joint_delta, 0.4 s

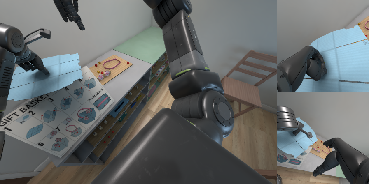R joints 118 37 -71 94 -96 104 -125, 461 -164 503, 0 0 -100, 100 0 0, 96, tips 15 -12 123, 21 106 124, 4 106 125, -13 107 122, -28 104 102. L joints 78 1 -46 70 27 -100 46, 608 13 303, 0 0 -100, -100 -8 0, 0, tips 17 -36 106, 19 -52 108, 7 -44 67, -10 -42 59, -22 -41 54. Torso joints 375. Base. Head -45 52. Camera 46 -54 601, 43 -44 -79, -71 -71 0

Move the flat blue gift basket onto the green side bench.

R500499500500500500500500 L500500500500500500500501t500497499i501503499m500500500r500500500l500500500 B525392528
